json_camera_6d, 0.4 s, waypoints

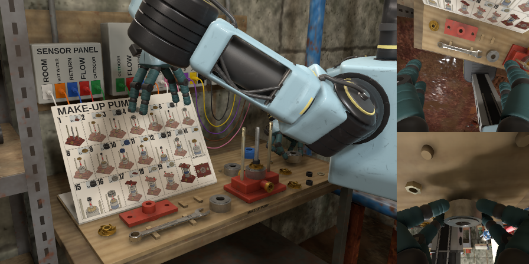R 320 82 1233, 25 94 -22, 88 -13 45, 30, tips 18 -23 109, 19 23 109, -19 34 132, -19 -33 132. L -83 -65 780, 0 96 28, 65 -21 73, 112, tips 19 66 131, 19 -66 131, -19 -66 131, -19 66 131. Base. Camera 464, 0 -96 -28
{"right": {"position": [0.320, 0.082, 1.233], "rotation": [-0.391, 0.311, 0.867, 0.885, -0.133, 0.447], "gripper": 0.030, "thumb": [0.018, -0.023, 0.109], "index": [0.019, 0.023, 0.109], "middle": [-0.019, 0.034, 0.132], "ring": [-0.019, -0.033, 0.132]}, "left": {"position": [-0.083, -0.065, 0.780], "rotation": [-0.756, -0.180, 0.629, 0.654, -0.212, 0.726], "gripper": 0.112, "thumb": [0.019, 0.066, 0.131], "index": [0.019, -0.066, 0.131], "middle": [-0.019, -0.066, 0.131], "ring": [-0.019, 0.066, 0.131]}, "base": [0.000, 0.000, 0.000]}

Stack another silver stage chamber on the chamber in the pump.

{"right": {"position": [0.259, 0.022, 1.161], "rotation": [-0.414, 0.317, 0.853, 0.871, -0.134, 0.472], "gripper": 0.029, "thumb": [0.019, -0.023, 0.109], "index": [0.019, 0.023, 0.109], "middle": [-0.019, 0.017, 0.129], "ring": [-0.019, -0.017, 0.130]}, "left": {"position": [-0.083, -0.065, 0.779], "rotation": [-0.756, -0.181, 0.629, 0.654, -0.213, 0.726], "gripper": 0.112, "thumb": [0.019, 0.066, 0.131], "index": [0.019, -0.066, 0.131], "middle": [-0.019, -0.066, 0.131], "ring": [-0.019, 0.066, 0.131]}, "base": [0.000, 0.000, 0.000]}
